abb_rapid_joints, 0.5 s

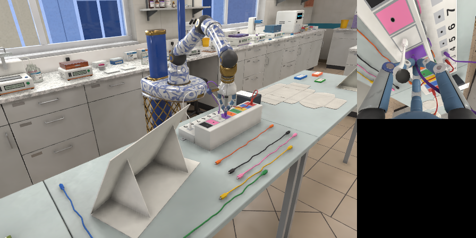R joints 5 49 -22 73 23 72 -157, 569 -141 150, -12 14 -98, -57 80 19, 4, tips 0 -12 147, 8 5 147, -8 4 147. Torso joints 582. Base. Camera 1217 -991 593, -69 58 -42, 66 75 -4
MoveAbsJ [5.1,48.6,-22.5,73.2,22.9,72.2,-156.8], vmax, fine, tool0;
g_MoveTo 4.2;
Set_thumb [0.0,-12.4,146.6];
Set_index [8.0,4.8,147.4];
Set_middle [-7.6,4.2,146.9];
Set_torso [581.9];
Set_base [0.0,0.0,0.0];

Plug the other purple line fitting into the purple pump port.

MoveAbsJ [4.9,48.3,-22.3,74.8,23.1,69.7,-157.4], vmax, fine, tool0;
g_MoveTo 0.0;
Set_thumb [0.0,-10.1,146.9];
Set_index [3.4,0.7,143.8];
Set_middle [-4.5,4.4,144.6];
Set_base [0.0,0.1,0.0];
